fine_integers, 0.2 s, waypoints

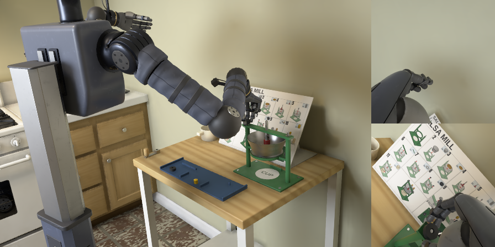R 545 -325 209, -1 0 -100, 100 5 -1, 29, tips 14 24 124, 24 69 125, 6 68 125, -10 43 56, -22 42 51. L 515 115 610, 59 -79 -19, -77 -62 16, 96, tips 15 12 123, 21 -106 124, 4 -106 125, -13 -107 122, -28 -104 102. Base. Camera -671 -989 693, 74 59 -33, 60 -80 -8
54529,-32452,20933,-21616,-22748,113,2881,1376,2442,12403,2427,6894,12535,629,6753,12466,-978,4278,5576,-2202,4171,5099,51542,11500,61032,18686,-7538,14253,9600,1503,1201,12308,2112,-10566,12423,398,-10620,12530,-1256,-10691,12154,-2816,-10437,10222,0,0,0

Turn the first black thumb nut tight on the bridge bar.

54667,-32463,21009,-16403,-26729,-8,2923,1477,2445,12403,2425,6897,12533,630,6843,12467,-977,4018,6038,-2154,3964,5455,51617,11540,61007,18688,-7528,14251,9600,1502,1195,12310,2112,-10563,12425,398,-10616,12531,-1257,-10692,12153,-2816,-10435,10223,-7,0,0
